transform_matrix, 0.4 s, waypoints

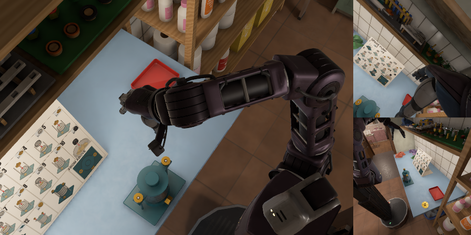R 404 53 556, 0 0 -100, 100 1 0, 81, tips 13 -10 103, 18 89 104, 3 90 105, -11 90 102, -24 88 86. Base. Camera 160 277 1305, 24 -33 -91, -81 -59 1
matrix: -0.006 1.000 0.001 0.404 1.000 0.006 -0.003 0.053 -0.003 0.001 -1.000 0.556; gripper: 0.081; thumb: 0.013 -0.010 0.103; index: 0.018 0.089 0.104; middle: 0.003 0.090 0.105; ring: -0.011 0.090 0.102; little: -0.024 0.088 0.086
base: 0.000 0.000 0.000

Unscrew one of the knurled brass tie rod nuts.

matrix: -0.011 1.000 0.012 0.403 1.000 0.011 -0.006 0.047 -0.006 0.012 -1.000 0.557
